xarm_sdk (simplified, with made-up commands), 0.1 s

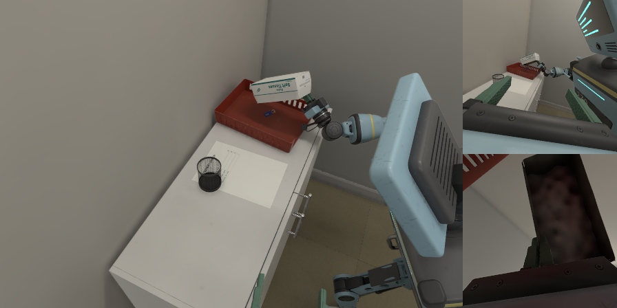R 321 -669 183, 57 -69 45, 64 71 28, 4. L 461 153 329, -20 -98 -6, -98 20 -5, 110. Camera 581 369 978, 1 -65 -76, -100 -3 1
right.set_servo_cartesian([321.0, -669.5, 183.2, 31.8, 57.9, -14.2])
right.set_gripper_position(29)
left.set_servo_cartesian([460.9, 152.7, 329.0, -142.6, -85.5, -138.9])
left.set_gripper_position(850)

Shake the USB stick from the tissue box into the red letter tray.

right.set_servo_cartesian([320.5, -673.1, 182.4, 39.3, 55.7, -8.4])
right.set_gripper_position(0)
left.set_servo_cartesian([461.0, 152.6, 329.2, -142.3, -85.5, -139.2])
